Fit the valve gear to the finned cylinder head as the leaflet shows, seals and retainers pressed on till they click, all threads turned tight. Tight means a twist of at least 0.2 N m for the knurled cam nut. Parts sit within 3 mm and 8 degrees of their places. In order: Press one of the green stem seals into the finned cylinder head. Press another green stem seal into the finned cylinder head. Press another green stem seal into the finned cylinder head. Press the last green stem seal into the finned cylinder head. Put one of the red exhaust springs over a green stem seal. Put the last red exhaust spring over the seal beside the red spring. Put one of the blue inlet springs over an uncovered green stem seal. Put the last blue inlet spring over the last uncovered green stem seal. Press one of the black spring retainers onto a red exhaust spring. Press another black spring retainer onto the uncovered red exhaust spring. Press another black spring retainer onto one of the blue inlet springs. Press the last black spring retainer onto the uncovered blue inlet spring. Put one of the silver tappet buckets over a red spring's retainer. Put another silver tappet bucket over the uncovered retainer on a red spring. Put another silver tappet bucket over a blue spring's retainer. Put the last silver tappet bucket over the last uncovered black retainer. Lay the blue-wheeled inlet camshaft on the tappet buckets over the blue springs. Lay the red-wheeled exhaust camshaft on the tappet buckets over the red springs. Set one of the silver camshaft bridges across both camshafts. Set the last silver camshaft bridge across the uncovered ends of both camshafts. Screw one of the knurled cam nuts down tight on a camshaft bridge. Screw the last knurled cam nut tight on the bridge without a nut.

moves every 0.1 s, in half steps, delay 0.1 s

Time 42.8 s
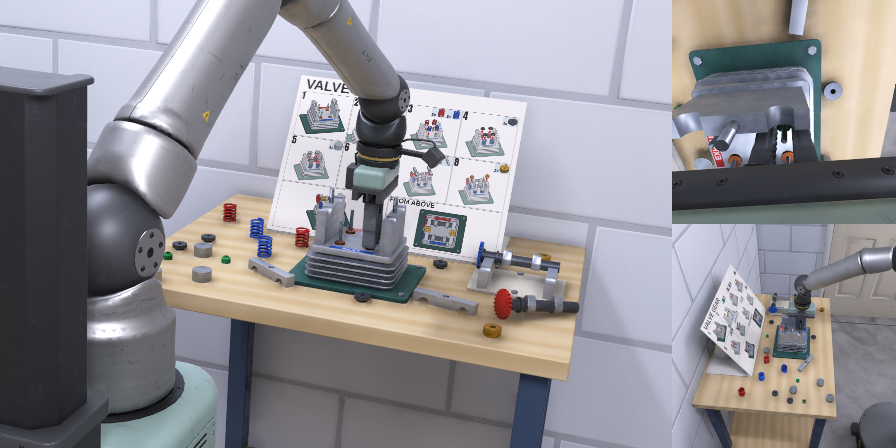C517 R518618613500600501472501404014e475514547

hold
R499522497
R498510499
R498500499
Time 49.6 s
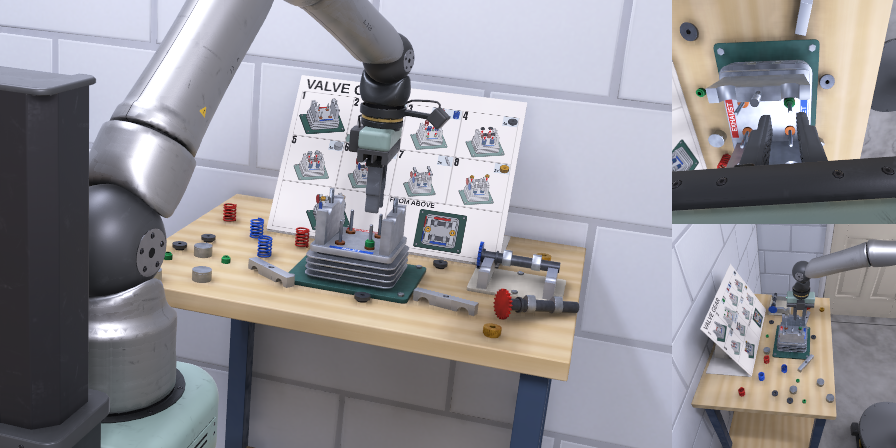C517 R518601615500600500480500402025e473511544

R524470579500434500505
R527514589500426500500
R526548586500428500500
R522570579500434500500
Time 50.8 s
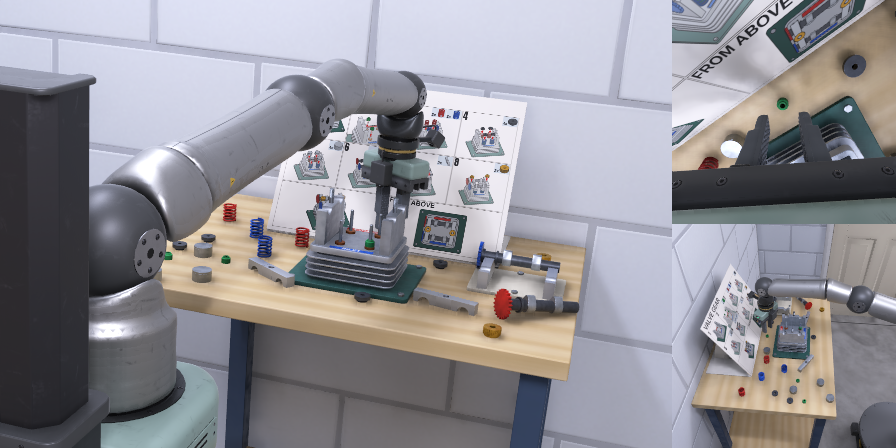C517 R527623649500600499569500428030e487560568

R500500500
R500510500
R500528500
R501542503
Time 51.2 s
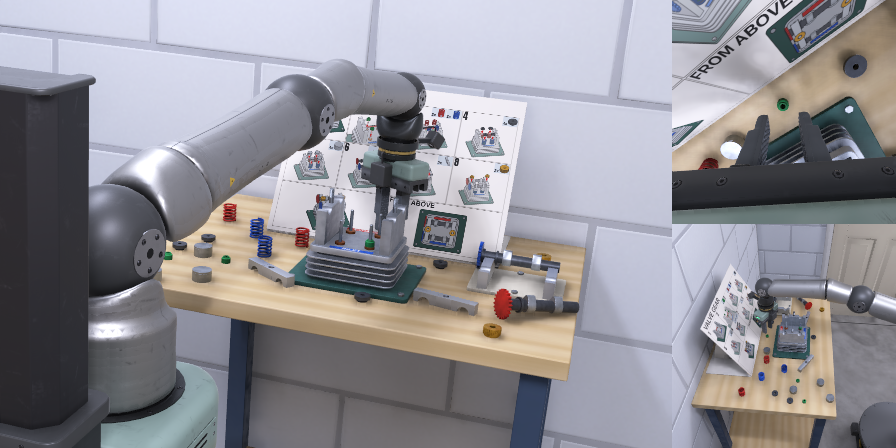C517 R527624649500600500569500428030e487559568

R503544503
R501538503
R500524500
R500514500
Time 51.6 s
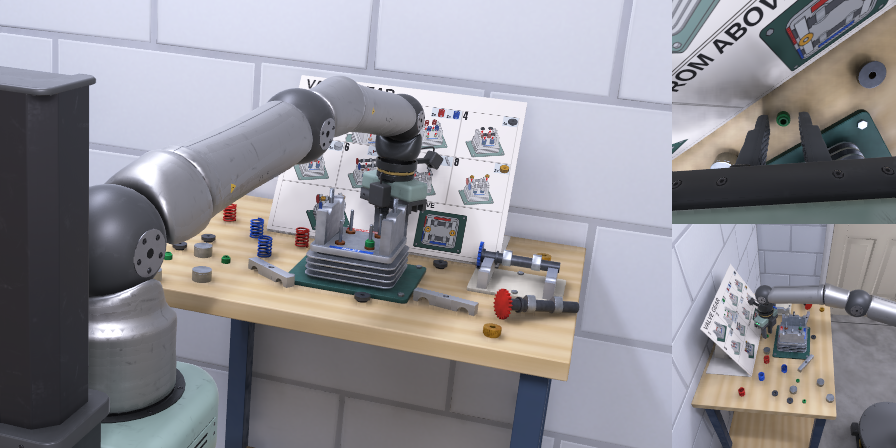C517 R528633649500600499569500428030e487564569

hold
hold
R500500500502498501470
hold
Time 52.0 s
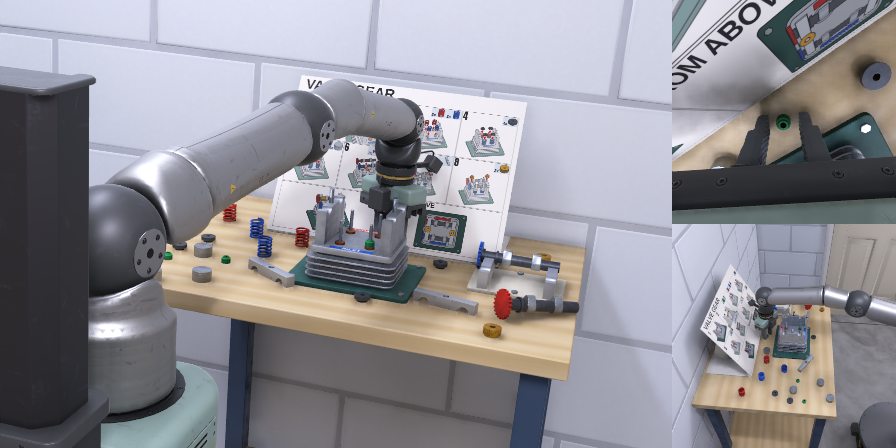C517 R528634649500600500569500428027e487565569

R500500500500500500500
hold
hold
hold
R500472500
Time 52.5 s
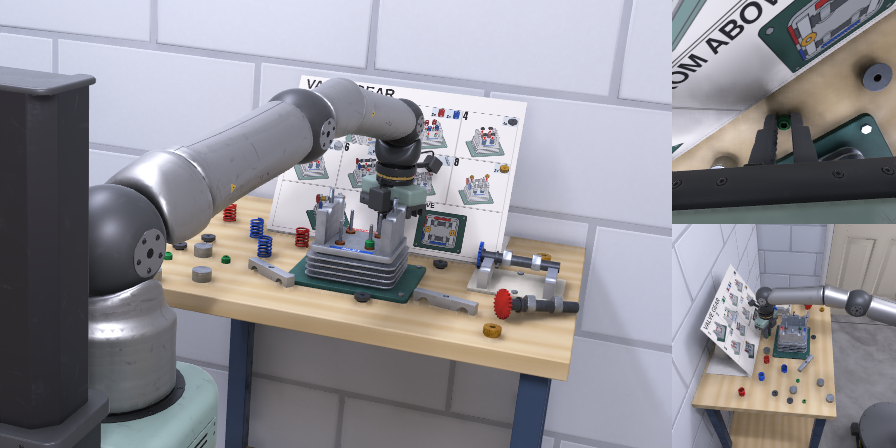C517 R528634649500600500570500428014e487564569

R499442497500502500500
R498416493500510500500
R497404486500520500500
R495398475500536500500
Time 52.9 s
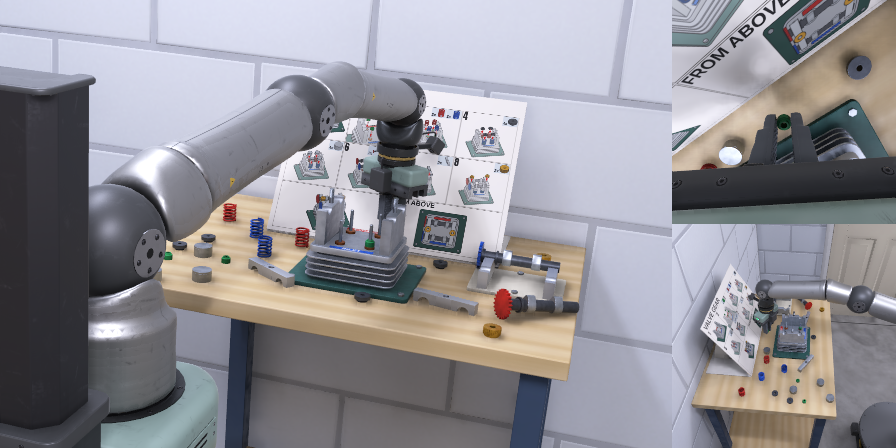C517 R528623649500600500567500426014e487558568

R489404462500554500500
R487424450500570500500
R485448443497578501500
R484480441499582502500
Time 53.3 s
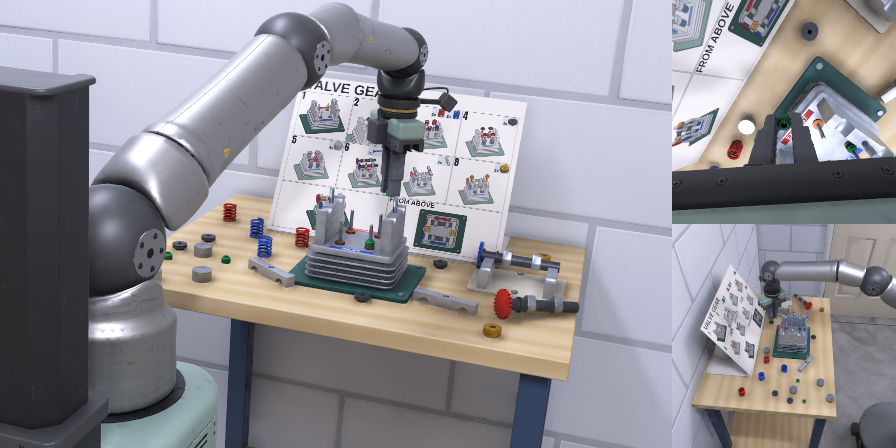C517 R525603641500600501534501406014e483536561

R482508444500580500500
R487530459500560500500
R494540476500534500500
R499530491498514499500
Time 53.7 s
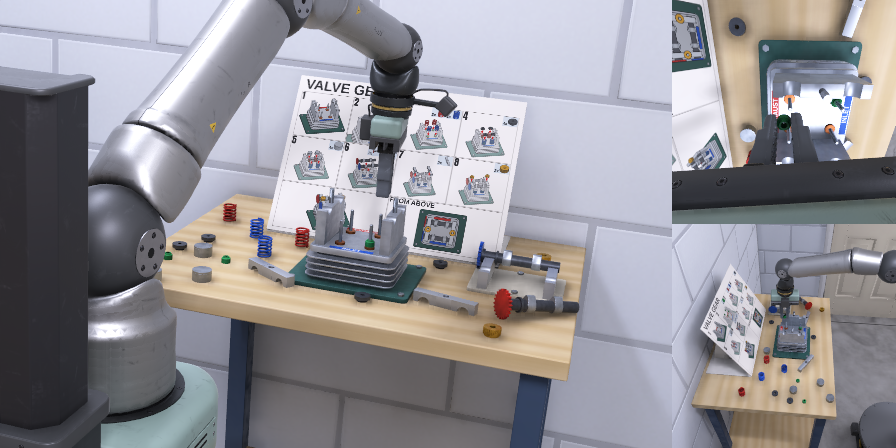C517 R522603629500600501479501402014e477522554

hold
R500500500500500500500
hold
R500500500
